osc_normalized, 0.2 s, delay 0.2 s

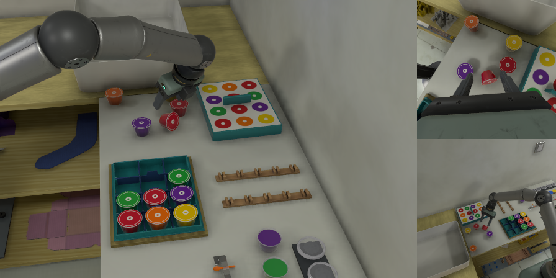R 567 257 92, -29 45 -84, 85 53 -1, 63. Camera 471 -909 843, 14 79 -60, 99 -17 1

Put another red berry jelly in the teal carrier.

[0.024, -0.017, -0.106, 0.072, 0.042, 0.147, -0.14]
